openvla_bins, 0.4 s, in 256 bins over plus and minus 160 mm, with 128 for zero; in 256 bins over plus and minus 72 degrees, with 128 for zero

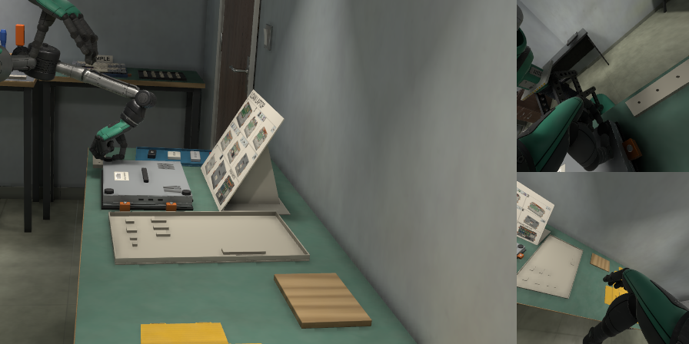R -389 -234 1488, -8 96 27, 99 10 -4, 96, tips 15 -12 123, 21 106 124, 4 106 125, -13 107 122, -28 104 102. L -448 -31 2233, -7 96 27, 97 1 24, 11, tips 17 -29 107, 18 -65 108, 7 -45 63, -10 -43 56, -22 -41 51. Base. Camera 658, 8 -96 -27

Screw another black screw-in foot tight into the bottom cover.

128 128 128 128 128 128 255 128 128 128 128 128 128 128 128 128 128 128 128 128 128 128 129 128 128 133 75 113 43 128 130 128 128 125 128 128 128 128 128 128 128 128 128 128 128 128 128
